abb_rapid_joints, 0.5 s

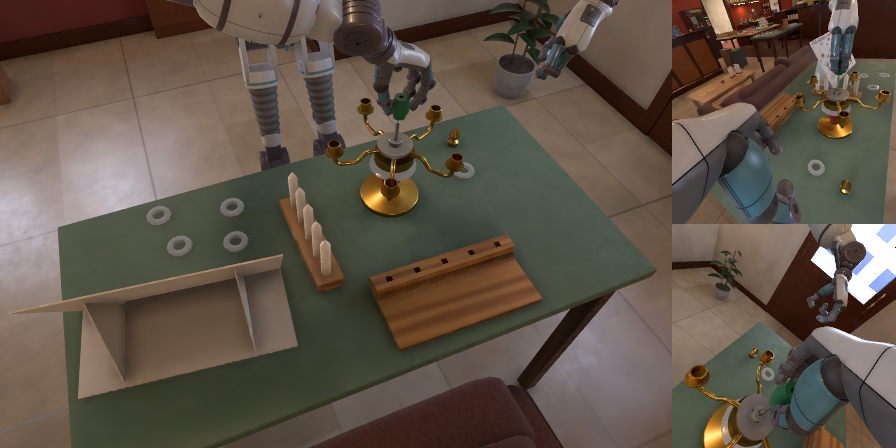R joints 112 28 -115 111 -68 33 146, 522 101 283, 3 2 -100, -18 98 1, 30, tips 22 31 153, 34 81 155, 9 83 154. L joints 101 91 -107 107 124 -50 -36, 489 462 262, -21 -27 -94, -78 63 0, 25, tips 24 -27 133, 25 -89 135, 9 -54 92. Torso joints 550. Base. Camera 1267 -291 941, -58 20 -79, 32 95 0
T_ROB_R: MoveAbsJ [111.6,28.5,-115.0,110.9,-68.0,33.4,145.7], vmax, fine, tool0;
T_ROB_R: g_MoveTo 30.2;
T_ROB_R: Set_thumb [22.1,31.5,153.1];
T_ROB_R: Set_index [33.7,80.6,154.8];
T_ROB_R: Set_middle [9.0,83.5,154.5];
T_ROB_L: MoveAbsJ [100.5,91.4,-106.7,106.6,124.4,-49.8,-35.8], vmax, fine, tool0;
T_ROB_L: g_MoveTo 24.5;
T_ROB_L: Set_thumb [24.0,-27.0,133.0];
T_ROB_L: Set_index [24.8,-89.5,134.8];
T_ROB_L: Set_middle [8.7,-54.5,92.4];
Set_torso [549.7];
Set_base [0.0,0.0,0.0];

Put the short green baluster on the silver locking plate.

T_ROB_R: MoveAbsJ [109.1,27.9,-116.6,109.8,-70.2,31.2,145.0], vmax, fine, tool0;
T_ROB_R: g_MoveTo 15.6;
T_ROB_R: Set_thumb [24.3,52.8,147.8];
T_ROB_R: Set_index [32.0,69.1,151.7];
T_ROB_R: Set_middle [8.2,73.4,151.3];
T_ROB_L: MoveAbsJ [100.5,91.3,-106.7,106.6,124.3,-49.8,-35.7], vmax, fine, tool0;
T_ROB_L: g_MoveTo 24.9;
T_ROB_L: Set_thumb [24.2,-26.6,132.9];
T_ROB_L: Set_index [24.5,-89.7,134.5];
T_ROB_L: Set_middle [8.7,-54.6,92.3];
